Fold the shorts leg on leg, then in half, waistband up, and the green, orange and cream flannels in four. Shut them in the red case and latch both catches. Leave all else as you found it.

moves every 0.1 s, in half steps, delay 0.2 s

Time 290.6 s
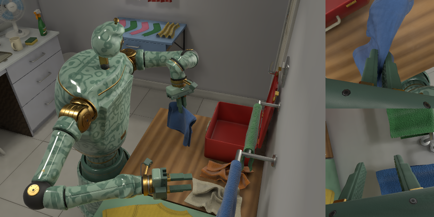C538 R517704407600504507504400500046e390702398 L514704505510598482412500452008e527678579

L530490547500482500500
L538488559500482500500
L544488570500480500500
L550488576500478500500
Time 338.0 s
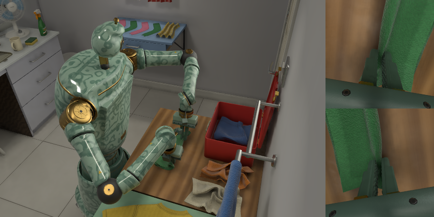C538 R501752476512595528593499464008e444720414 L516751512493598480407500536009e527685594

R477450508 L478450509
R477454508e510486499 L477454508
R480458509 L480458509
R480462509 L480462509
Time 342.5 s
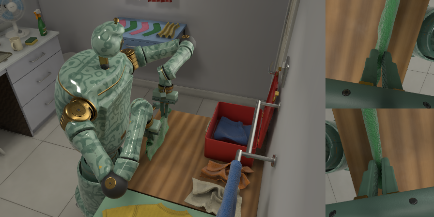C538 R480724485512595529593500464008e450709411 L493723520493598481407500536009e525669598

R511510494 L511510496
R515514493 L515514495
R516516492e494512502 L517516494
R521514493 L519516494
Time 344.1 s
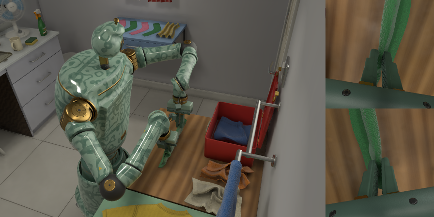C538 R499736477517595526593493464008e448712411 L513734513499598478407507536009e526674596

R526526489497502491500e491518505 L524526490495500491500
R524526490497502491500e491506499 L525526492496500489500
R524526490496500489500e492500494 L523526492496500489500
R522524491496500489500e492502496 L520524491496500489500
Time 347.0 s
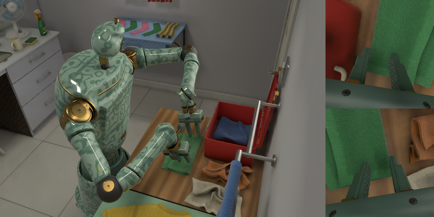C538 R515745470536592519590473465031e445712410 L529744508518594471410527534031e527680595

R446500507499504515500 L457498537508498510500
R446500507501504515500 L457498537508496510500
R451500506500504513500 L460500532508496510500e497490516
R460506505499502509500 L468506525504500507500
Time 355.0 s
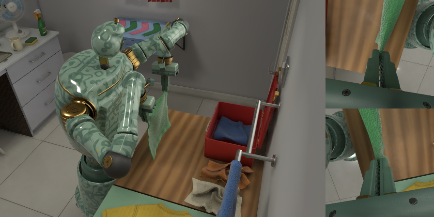C538 R476694480514597521593495463003e456681410 L496692530499598482407505536004e517650609

hold
hold
hold
hold
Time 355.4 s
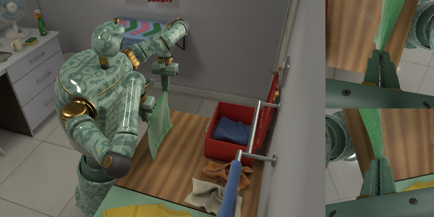C538 R476694480514597521593495463003e456681410 L496692530499598482407505536004e517650609

hold
hold
hold
hold
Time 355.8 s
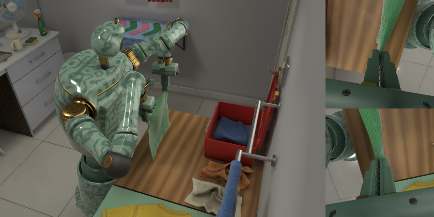C538 R476694480514597521593495463003e456681410 L496692530499598482407505536004e517650609

hold
hold
hold
hold
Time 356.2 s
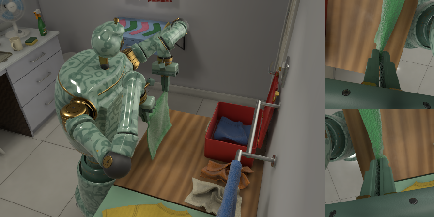C538 R476694480514597521593495463003e456681410 L496692530499598482407505536004e517650609

hold
hold
hold
hold
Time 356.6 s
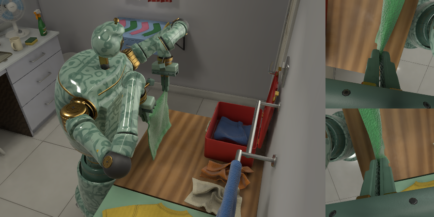C538 R476694480514597521593495463003e456681410 L496692530499598482407505536004e517650609

R508500493 L508498493
R520500483499500498500 L520500485499500498500
R533500472499502496500 L533502472
R543500465 L543502463499500496500
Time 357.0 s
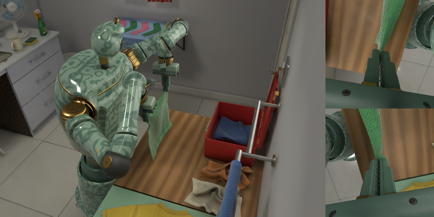C538 R478694479514597521593495463003e456681409 L497692529499598482407505536004e517650608

R551502458499500496500 L551502458498500494500
R555502455498500494500 L555504457
R551502458498500494500 L552504460499500496500
R545502464498500494500 L545502464498498494500
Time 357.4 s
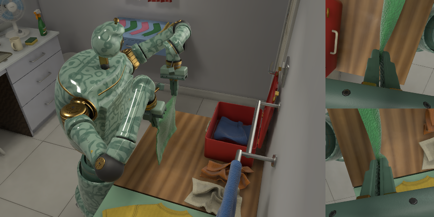C538 R488695470516597520593492463003e451680406 L507693521501598481407508536004e518650603

R539504472e497504499 L539504470498498494500
R534504476498500494500e500506500 L534506476496500495500
R530506477498500494500 L531508479496500495500
R527508480498502494500 L527508480498500494500
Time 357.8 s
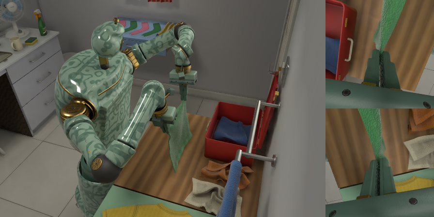C538 R498696462519596519592489463003e448679404 L517694513504598480407511535004e520650596

R520510485 L520508485498500494500
R511512490497500497500 L512510492498500494500
R501512497 L501514497499500498500
R492514503500500500500 L492516503
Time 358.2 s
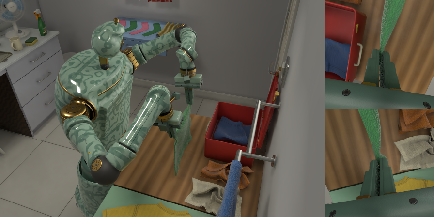C538 R504698458522596518592486463003e448680404 L523696509507597479407515535004e521652593

R485516507 L485516507501500502500
R482518508501500502500 L482518508501500504500
R478520509501500504500 L478520509
R474522511502500506500 L474522511501500504500
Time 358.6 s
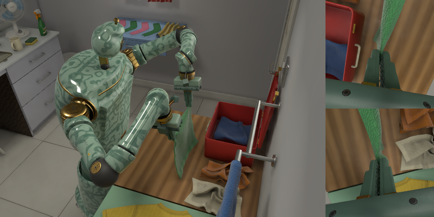C538 R502701459522596517592486463003e447683403 L521700509507598479407514535004e522654593

R472522509503500508500 L472522511502500506500
R470524510503500508500 L468522513503500509500
R465526514503500509500 L465524514504502511500
R461526515504500511500 L463526514505502509500
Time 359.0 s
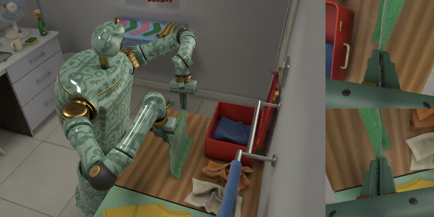C538 R496707461518597519592490463003e445686402 L516705512503598480407510535004e522656594

R463526514506500511500 L463526514505500509500
R463528514505500509500e489530499 L461528515504500511500
R463532514503500509500 L463532514504500511500
R465534514504500511500 L465534514503500509500
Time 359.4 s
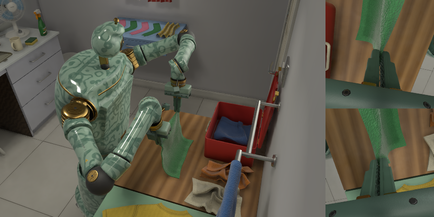C538 R488713464511597522593498462003e442690401 L508711515495599483406502535004e523660595

R465538514504500511500 L463536514503500509500
R465540514503500509500 L463538514503500509500
R466538513503500508500 L466540513505500509500
R470538512503500509500 L470540512505500509500
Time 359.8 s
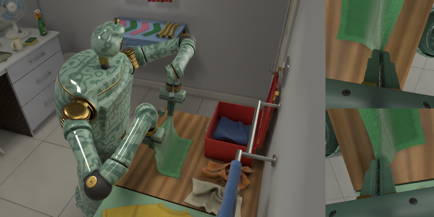C538 R480721467503597525592507463003e439697401 L500719518488598486407494535004e525665596

R477536508503500509500 L477536508504500511500
R487532504505500509500 L487532504504500511500
R498528501505500509500 L497528503503500509500
R508524497503500509500 L506524498503500508500
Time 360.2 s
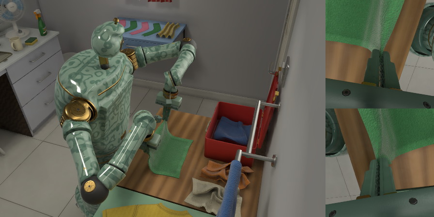C538 R475730469496596527592514463003e436702401 L494728520481597489407485535004e526671595

R515520495503500508500 L515520495503500508500
R521518493503500508500 L521518493503500508500
R522518491503500509500 L522518491503500508500
R524518490503500508500 L524520490505500509500
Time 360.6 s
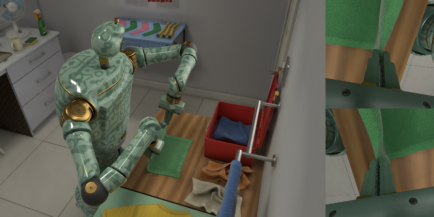C538 R477735469490595530591521463003e435705402 L496733519474596491409479534004e526676595

R526522489502500506500 L527524491504500507500
R530524488502500506500 L528526491502500506500
R532526489502500506500 L530528490502500506500
R532526487502500506500 L530528490502500506500
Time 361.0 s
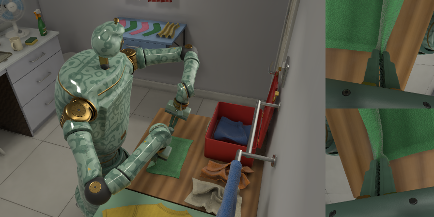C538 R483740466484593532589528464003e438706403 L502739517468595494410472534004e527679592

R524522490501500504500 L524522490501500504500
R515514495501502502500 L515514493501500504500
R508506497501500502500 L508506497
hold
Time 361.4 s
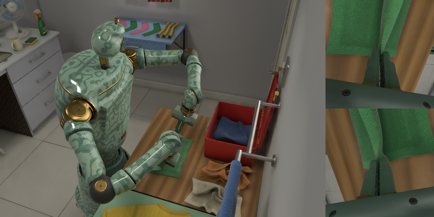C538 R489746464480592533588532464003e441707405 L508744514464593495412468534004e527682589

hold
hold
hold
hold
hold
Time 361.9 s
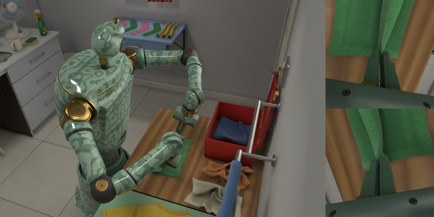C538 R490746464479592533588533465003e442707406 L509745514464593495412467534004e527683589

R506502498501500502500 L506502500500500494500
R516506497 L514506498498502486500
R527512493501500504500 L522512495496502482500
R535516491501500504500 L530516494498502480500
R535516493503500503500e523508518 L530516494497504478500
R531514492501502504500 L528516495497504478500
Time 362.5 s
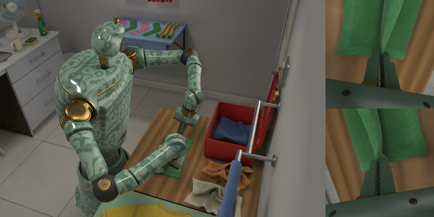C538 R493748463477591534587535465003e444707407 L512746514472596494409476535004e527682588

R525514494 L522516495498502482500
R520514496500500500500 L518514496498500488500
R518514496 L514514498499498490500
R516512497 L512512498499498490500
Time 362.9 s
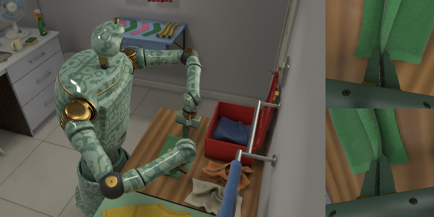C538 R500752461475590535586538465003e449708410 L518750512487599493408490537004e527681587

R512508498 L510510499499500490500
R510506499499500498510 L510508499499500490510
R509504497497500492506 L508502497499498490505
R508500497496500487505 L506498498497500492500
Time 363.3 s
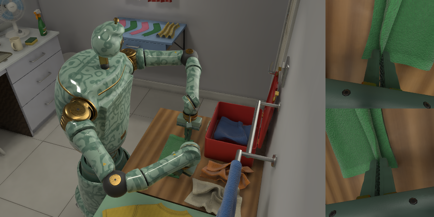C538 R504754460475590536586538465003e451708412 L522753512494599492407497536004e527682587

R506498498492500484500 L505498496497500492506
R504496499493500485512 L506498498497498492516
R504496499496500487500 L504498499497500492500
R502498499496500489500 L502498499498500494500
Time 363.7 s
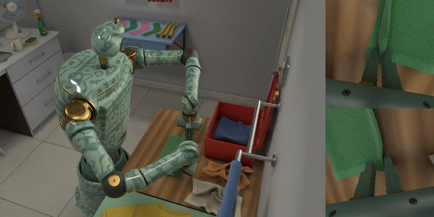C538 R506755460482593532589529464016e450709411 L523754511500600490407504536012e527681586

R500498500497500492500
hold
hold
R501494497499500498500 L502494499497498497500
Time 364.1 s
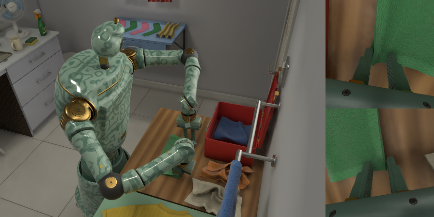C538 R507754459490595530591521463024e448709410 L524753511504599489407508535024e527681587

R503488497499500496503 L506488498496496493503
R507482496497500492500 L508482497497496491500
R508476493497500492500 L507480496496496489500
R506474492496500493500 L507478496494496489500
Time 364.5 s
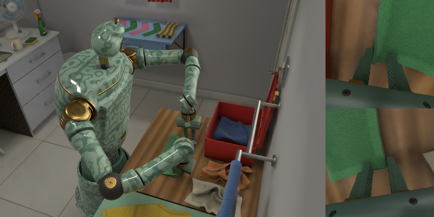C538 R507753459492595529591519463027e448709410 L525752511507599488407511534027e527680587

R504474492496500493500 L506476498495494491505
R501474491497500492500 L501476497496484495500e499482498
R498474488497500491503 L497478497496470501503
R498474486497500491500 L492476496497466503500
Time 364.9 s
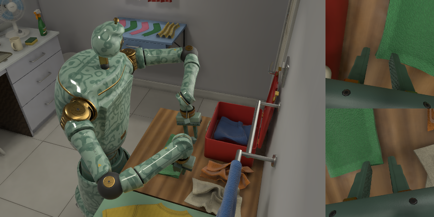C538 R509748457497596526592513463027e447706408 L526748510515598485407519530032e527678588

R495472485499500490500 L490476495497466503504
R494472481499500490500 L487476492497468503500
R491472480497500492503 L484474490494470502504
R491472480497500492500 L482476491496470501500
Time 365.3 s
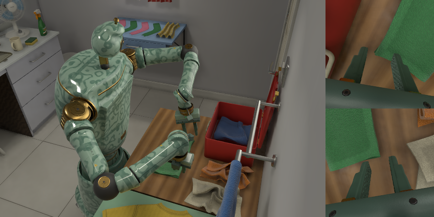C538 R509742454505597525593505462030e444703405 L525743509518597486402518506039e527675587

R492472477497502492500 L482478489497470503503
R492474475497502492500 L481480487497470503500
R491476478497500492503 L483484487497472503504
R491480480497500492500 L483488487497472503500
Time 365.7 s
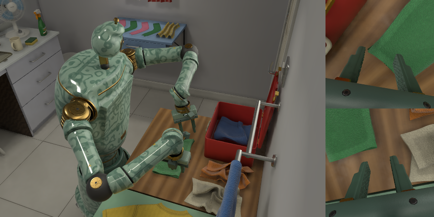C538 R507736449511597523592498462033e440700402 L522737507519597487403516482046e527674584

R493482479497500492500 L482492489497470503500
R493484479498500494500 L481498487494470502500
R493484479498500494500e483498493 L482502485494470502505
R493484479498502494500e481500494 L480504483494470502500
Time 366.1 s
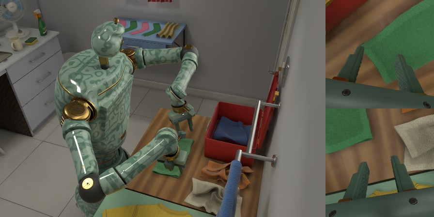C538 R505732444517596521592492462036e435698400 L518735504519598489409513460050e526673579

R492486477499502496500 L479506480494468502500
R492486475497502497500 L478508478494468502500
R492488477498502494500 L478510478494468502504
R492488477498502494500 L476510478494468502500
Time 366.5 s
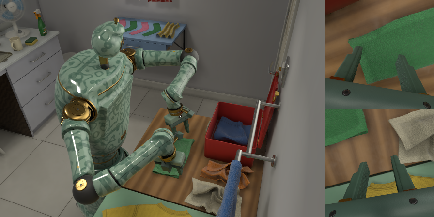C538 R504728439521596520591488461036e430697398 L513736500520597489422510439055e526676574

R491488478499500496503 L475510477494470502500
R491488480499500496500 L478510478494470502500
R494490481499502496500 L481510481494472502505
R495492485499502496500 L482508485494476502500
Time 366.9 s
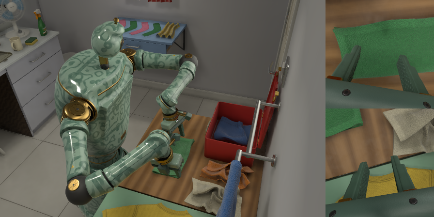C538 R502726434524595518590484460039e426695396 L508738495521597490439505421059e525680567

R496494489497500497500 L487506485494476502500
R497496491497500497500 L491504490496478501500
R496496495 L494504496498484501500
R497498499 L495502497498492501500
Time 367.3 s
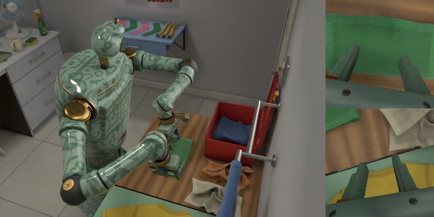C538 R501724430527595516590481460039e422694395 L505740491522597491456501410064e523683561

L498500501500496500503
hold
hold
hold
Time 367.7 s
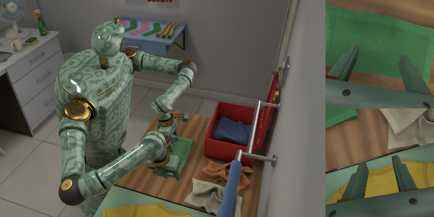C538 R501724429528595516589480460039e421694395 L504741490522597491464500407067e523684560

hold
L499508498
L499520496
L499534496
L498542494
L497542497
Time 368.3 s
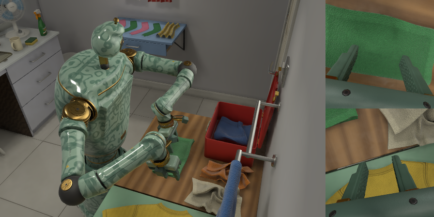C538 R501724429528595516589480460039e421694395 L504743489522597492464500407067e523685559

L499534496
L499526498
L498520501
L498514501
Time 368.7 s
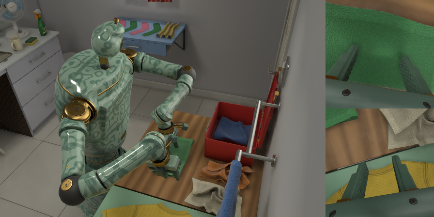C538 R501724429528595516589480460039e421694395 L504752488522597492464500407067e522691558

L498508501498502501497
L498504501500502500509
L499504503500500500500
hold
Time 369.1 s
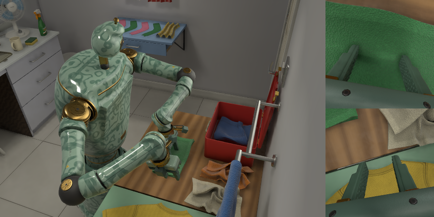C538 R501724429528595516589480460039e421694395 L504755488522597491464500407064e522693559

hold
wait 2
L500502500500500500494
hold
hold
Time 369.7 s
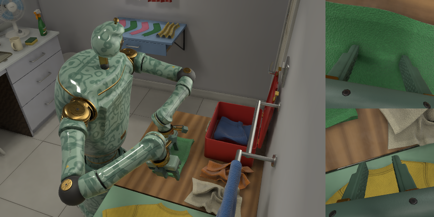C538 R501724429528595516589480460039e421694395 L504756488523597491464500407066e522693559

L499504503
L499504503500500500494
hold
hold
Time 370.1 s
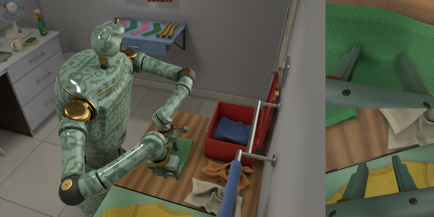C538 R501724429528595516589480460039e421694395 L504756488523597491464500407060e522693559

hold
L499502503500500500494
hold
L500504500500500500497
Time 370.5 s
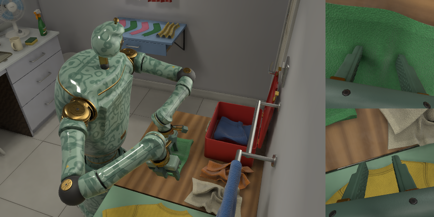C538 R501724429528595516589480460039e421694395 L504756488523597491464500407049e522693559

hold
L498502501501500502496
hold
hold
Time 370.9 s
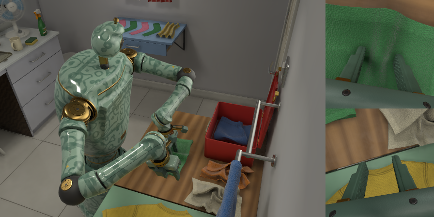C538 R501724429528595516589480460039e421694395 L504755488523597491464499407042e522693559

hold
L501504502500500500494
hold
L499502503500500500497
hold
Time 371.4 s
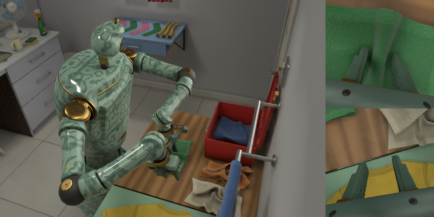C538 R501724429528595516589480460039e421694395 L504756488522597491464499407037e522693559

L500504500500500500496
hold
hold
hold
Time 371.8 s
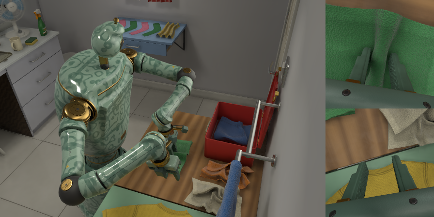C538 R501724429528595516589480460039e421694395 L504756488522597491464499407030e522693559

L498502501502500499494
hold
L501504502500500500500
hold
